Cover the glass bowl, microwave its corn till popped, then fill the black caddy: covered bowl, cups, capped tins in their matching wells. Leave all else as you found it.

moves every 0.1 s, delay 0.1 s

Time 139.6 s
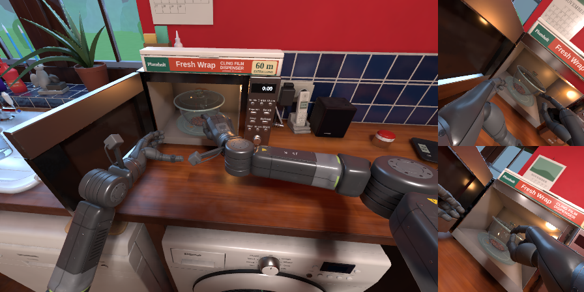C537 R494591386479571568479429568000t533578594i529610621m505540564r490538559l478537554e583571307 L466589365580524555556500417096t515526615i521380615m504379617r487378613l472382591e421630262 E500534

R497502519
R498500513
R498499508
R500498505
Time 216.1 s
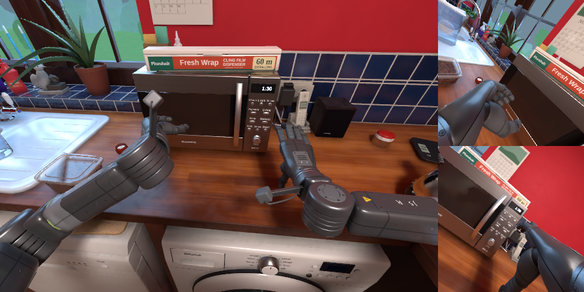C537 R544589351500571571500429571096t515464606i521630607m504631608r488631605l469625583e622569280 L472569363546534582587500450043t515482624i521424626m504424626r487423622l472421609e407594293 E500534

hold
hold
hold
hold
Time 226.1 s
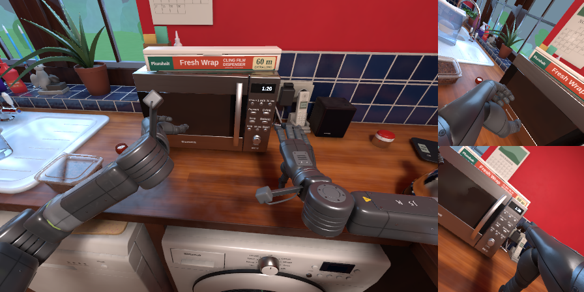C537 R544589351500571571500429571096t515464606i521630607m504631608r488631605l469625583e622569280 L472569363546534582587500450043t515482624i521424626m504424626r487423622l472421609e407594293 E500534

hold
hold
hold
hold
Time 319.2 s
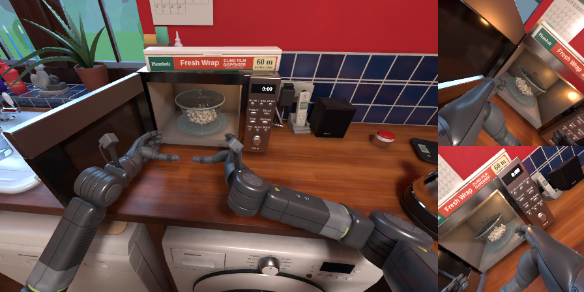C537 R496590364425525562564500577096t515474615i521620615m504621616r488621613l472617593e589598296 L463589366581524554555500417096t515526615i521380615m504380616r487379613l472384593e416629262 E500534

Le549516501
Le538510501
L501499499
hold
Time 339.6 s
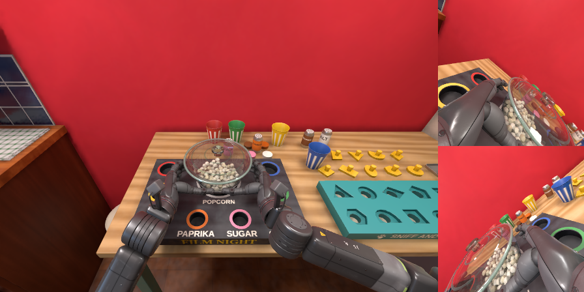C537 R518606349423524559561501579096t516475615i521622614m504621616r488620613l472615594e611608269 L484606350577524559560500420096t515526615i521379615m504380617r487379613l472384593e428638244 E500534

R537486486t500499499 L464488486
R539477489500500499500 L460480488500500501500
R539474493498498495500t500499500 L459475492498501504500e451478505
R537475497496497490500t501499500l500501499 L459473495496503508500e443469514
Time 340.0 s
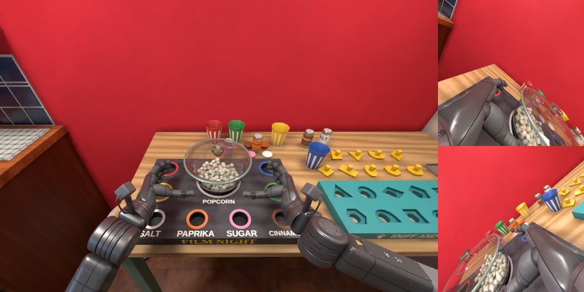C537 R534600344423525559561501579096t514474614i521621614m504621616r488621613l472617592e625597259 L469601344577525559561500421096t515527615i521380615m504380617r487379612l472385594e411633242 E500534

R531481501494496486500 L466478499495505513500
R524488502492495484500i500500501 L475487502493505516500
R521491503492494483500 L479490503493505517500
R521492503492494483500 L480492503492506517500
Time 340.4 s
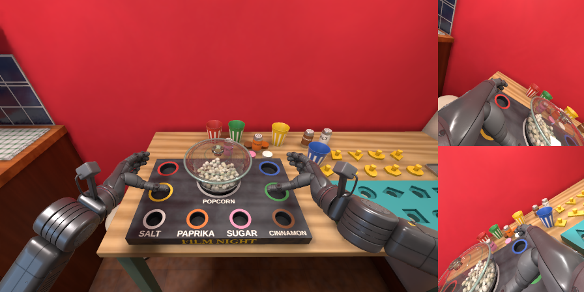C537 R546594343427546550555496583096t515473614i521621615m504621616r488621613l472617592e633579256 L457594344574544551555504417096t515527615i521380615m504380617r487379612l472385594e392618250 E500534

R521492502493494483500 L480491502492506517500
R522491501493494483500 L479491501493506517500
R524490500492494483500 L477489500493506517500
R525489500492495483500 L475489500492506517500
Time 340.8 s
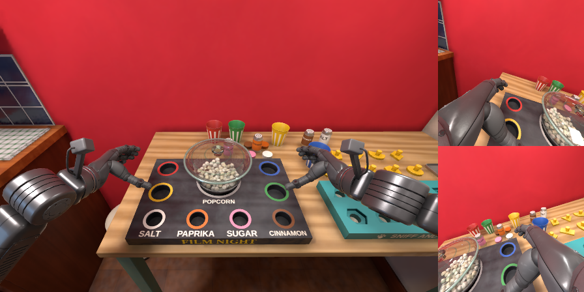C537 R556591344437567539546493588096t515473614i521621615m504621616r488621613l472617592e636570254 L447591344564566539546507412096t515527615i521380615m504380617r487379612l472385594e381603255 E500534

R527488499492495483500 L474488500492505517500
R529487498492494483500 L472487499493505517500
R531486497493494483500 L470486498493506517500
R533485496493494483500 L468485497492506517500
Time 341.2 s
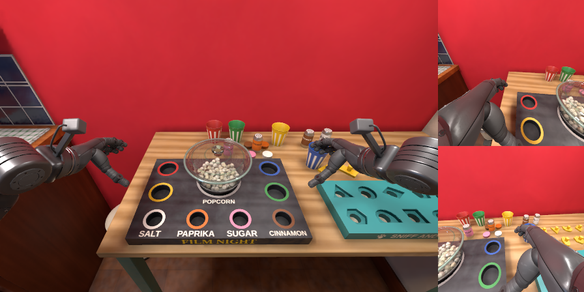C537 R570586343455586524536493593096t515473614i521621615m504621616r488621613l472617592e637565252 L434586343546586524536507407096t515527615i521380615m504380617r487379612l472385594e376590259 E500534

R534484495492494483500 L466484496492506517500
R536483495492494483500 L464483495493506517500e491471501
R537483494493494483500 L463483495493506517500e492473500
R538483494493494483500 L463483494493505517500
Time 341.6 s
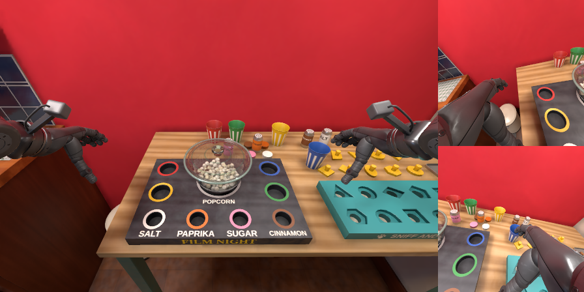C537 R583581340472595513528495596096t515473614i521621615m504621616r488621613l472617592e637562252 L420581341528595513527505404096t515527615i521380615m504380617r487379612l472385594e372579259 E500534

R537484494493494483500 L465483494493505517500
R533486495493495485500 L468485495493505516500
R526489496494496488500e499493504 L475488497495504512500
R518492498496497492500 L482492498497503508500
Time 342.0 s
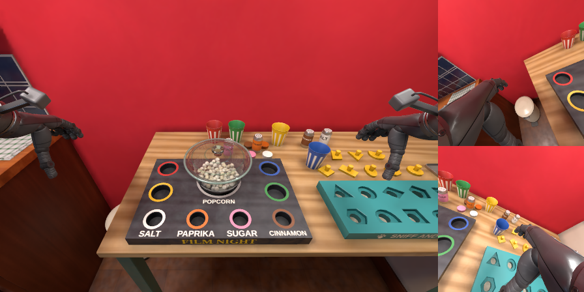C537 R599575338494600502520500598096t515473614i521621615m504621616r488621613l472617592e637560253 L405575338506600502519501402096t515527615i521380615m504380617r487379612l472385594e372573261 E500534

R509495498 L490496499498501504500
R503498499500500498500
hold
hold
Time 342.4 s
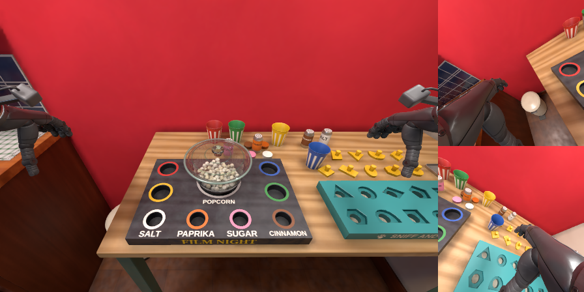C537 R603574337500600499518501598096t515473614i521621615m504621616r488621613l472617592e637559253 L402574338501600499518499402096t515527615i521380615m504380617r487379612l472385594e372572262 E500534

hold
hold
R499500500
L500499500
hold
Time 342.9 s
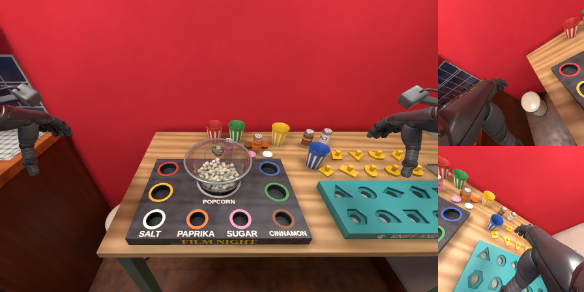C537 R603574337500600499518501598096t515473614i521621615m504621616r488621613l472617592e637559253 L402574338501600499518499402096t515527615i521380615m504380617r487379612l472385594e372572262 E500534

hold
L500500500
R500499500
Li500501501
Lt500497502i501504503m501502501r500509503l499499499
Lt501492505i502509506m502506504r500543504l501520511
Lt500488507i502513508m502511507r502574480l504557507
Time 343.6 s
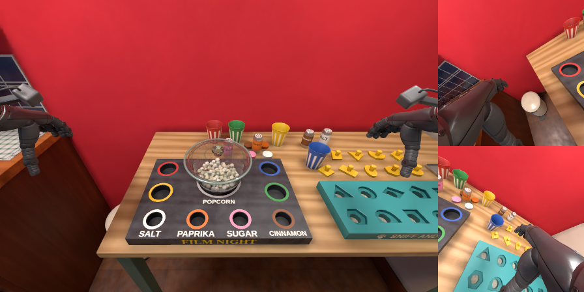C537 R603574337500600499518501598096t515473614i521621615m504621616r488621613l472617592e637559253 L402574338501600499518499402096t515524616i522383618m505382618r487392616l472388597e372572262 E500534

Lt499488506i501512506m502512507r503568455l507573480
Lt500492504i501507503m501509505l506554456
Lr502509472l504522461
Lt500499501r500501490l501501481
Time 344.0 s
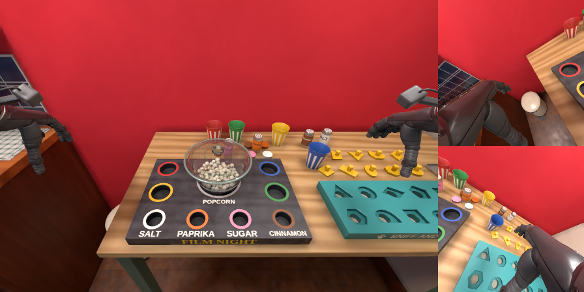C537 R603574337500600499518501598096t515473614i521621615m504621616r488621613l472617592e637559253 L402574338501600499518499402096t515512623i524394624m506393625r490460572l478461566e372572262 E500534

Lr500500494l500499493
hold
Ri501499500 Ll500500499
Rt500504503i501495504m501497502r499490504l500499501 Ll501501500
Rt502508506i502490507m501493506r500453502l501475513
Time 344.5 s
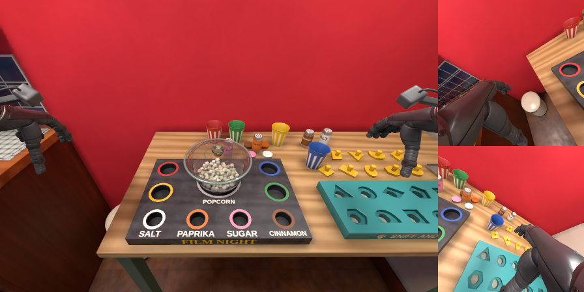C537 R603574337500600499518501598096t515473615i521620615m504621616r488621613l472617593e637559253 L402574338501600499518499402096t515512623i524394624m506394625r490460566l478460560e372572262 E500534

Rt500512508i502485509m502488508r501425476l505440507
Rt501511506i502489506m502488507r502435456l507426478
Rt499508503r502466454l506448457
Rr501492477l502480462
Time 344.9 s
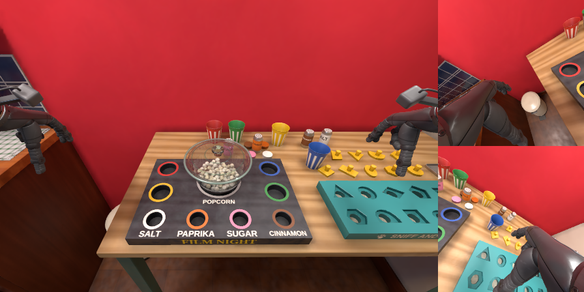C537 R603574337500600499518501598096t516486622i524605624m506607625r489542577l478540579e637559253 L402574338501600499518499402096t515512623i524394624m506394625r490460566l479461560e372572262 E500534

Rr501498490l500499483
Rr500500496l500501494 Lt500499501i500501501m500501500
Rr500500498 L506499503500502500500
Rr500500498 L515500507500504500500
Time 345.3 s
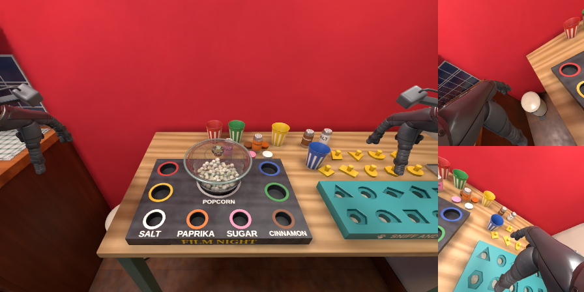C537 R603574337500600499518501598096t515488623i524604625m506606625r490540567l478539561e637559253 L402574338501600499518499402096t515512623i524394624m506394625r490460566l479461560e372573263 E500534

Rl501500499 L528501513500506500500
L538502518500509501500
L544501522500510500500
L547502523500511500500
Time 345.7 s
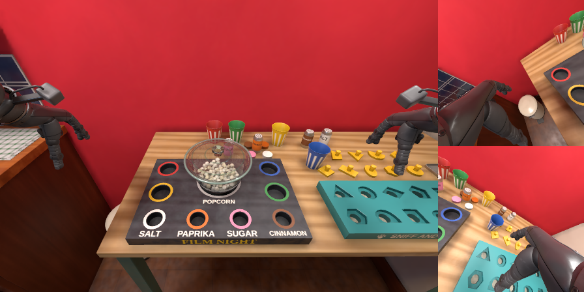C537 R603574337500600499518501598096t515488623i524604625m506606625r490540566l479539560e637559254 L414574344500600499507499400096t515511623i524395625m506395625r490460566l479461560e379575275 E500534

L547502523500511500500
L547502522501512500500
L547501522501511500500
L547501522501511499500
